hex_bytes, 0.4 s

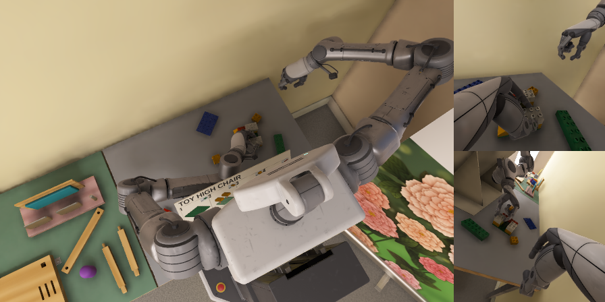R 297 1200 688, 0 100 0, -97 0 -23, 15, tips 16 29 122, 18 73 123, 7 47 80, -11 43 71. L 161 1288 488, 65 73 21, 31 0 -95, 12, tips 16 -32 134, 18 -73 135, 7 -48 68, -11 -47 60. Base. Camera 1335, 3 94 33, 100 -4 0

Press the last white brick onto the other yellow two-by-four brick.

800800800800800800DC9800800800800800800800800800800800800800800800800800800DED7CC9F88DC7C460A8E9800800800800800800800800800
